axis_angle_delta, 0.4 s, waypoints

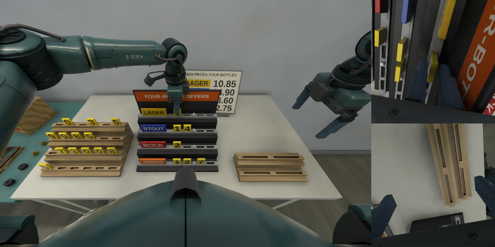R 387 -372 245, 1 -1 -100, -100 0 -1, 110. L 504 34 182, 0 0 -100, 100 0 0, 16. Base. Head 0 48. Camera 108 0 531, 67 0 -74, 0 -100 0

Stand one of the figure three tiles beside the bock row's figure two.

left position: -0.1 0.8 6.5
